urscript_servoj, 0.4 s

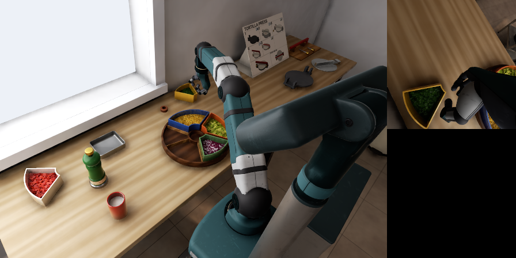R joints 33 46 56 74 131, 635 -353 893, 62 14 -77, -73 -24 -63, 14, tips 18 27 106, 18 67 108, 6 44 74. Torso joints 476. Camera -64 457 1645, 46 -55 -69, -72 -69 7
servoj([0.5742, 0.8113, 0.9806, 1.2864, 2.2842])
rq_move(219)
set_thumb([0.018, 0.027, 0.106])
set_index([0.018, 0.067, 0.108])
set_middle([0.006, 0.044, 0.074])
set_torso([0.476])

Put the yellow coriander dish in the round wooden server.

servoj([0.5690, 0.8788, 0.8618, 1.3640, 2.5288])
rq_move(218)
